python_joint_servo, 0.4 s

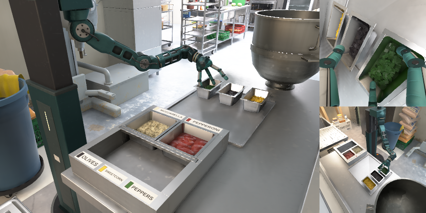R joints 29 50 53 -68 -67 -111, 558 -454 937, 0 -58 -82, 0 82 -58, 136, tips 0 -83 153, 64 37 155, -63 37 155. Torso joints 618. Base. Camera -618 -987 1446, 70 54 -46, 61 -79 -1
arm.servo_j([0.503, 0.874, 0.918, -1.179, -1.162, -1.939])
arm.gripper.move(0.136)
arm.move_thumb(0.000, -0.083, 0.153)
arm.move_index(0.064, 0.037, 0.155)
arm.move_middle(-0.063, 0.037, 0.155)
torso.move(0.618)
base.move(0.000, 0.000, 0.000)

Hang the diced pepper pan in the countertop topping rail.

arm.servo_j([0.504, 0.872, 0.899, -1.187, -1.154, -1.922])
arm.gripper.move(0.148)
arm.move_thumb(0.000, -0.085, 0.152)
arm.move_index(0.091, 0.053, 0.141)
arm.move_middle(-0.092, 0.054, 0.141)
